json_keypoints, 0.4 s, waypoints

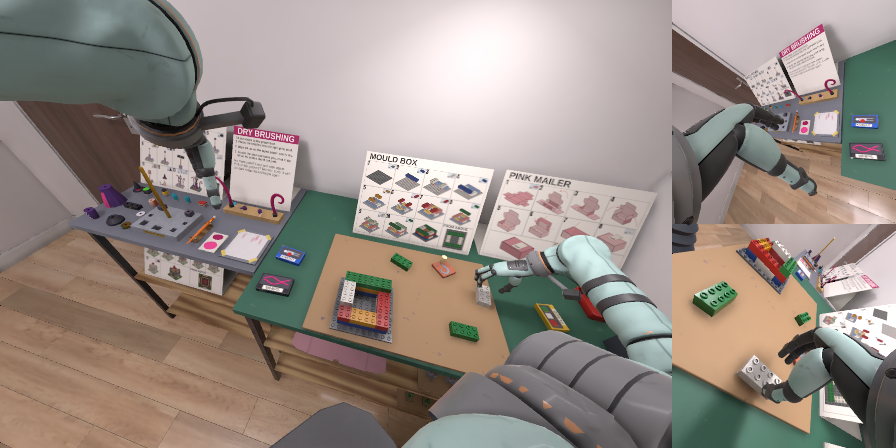R 177 -628 66, 0 0 -100, 81 58 0, 43, tips 13 12 104, 18 67 105, 3 67 105. L 475 -43 397, 0 0 -100, -100 0 0, 81, tips 13 10 103, 18 -89 104, 3 -90 105. Base. Camera 119 -48 599, 62 -41 -67, -52 -85 5
{"right": {"points": [177.3, -628.2, 185.9, 151.9, -646.5, 65.9, 202.9, -609.8, 65.9], "thumb": [12.7, 11.6, 104.1], "index": [18.0, 67.1, 105.2], "middle": [3.2, 67.0, 104.9]}, "left": {"points": [475.1, -43.6, 516.8, 424.8, -43.5, 396.8, 525.4, -43.4, 396.8], "thumb": [12.7, 10.3, 103.3], "index": [17.8, -89.0, 104.3], "middle": [3.5, -89.5, 105.3]}, "base": [0.0, 0.0, 0.000]}

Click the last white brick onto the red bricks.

{"right": {"points": [177.8, -628.7, 153.2, 152.5, -647.0, 33.2, 203.1, -610.6, 33.2], "thumb": [12.7, 11.0, 104.3], "index": [18.6, 66.4, 105.1], "middle": [3.3, 66.5, 105.6]}, "left": {"points": [475.1, -43.9, 516.7, 424.8, -43.8, 396.7, 525.4, -43.7, 396.7]}}
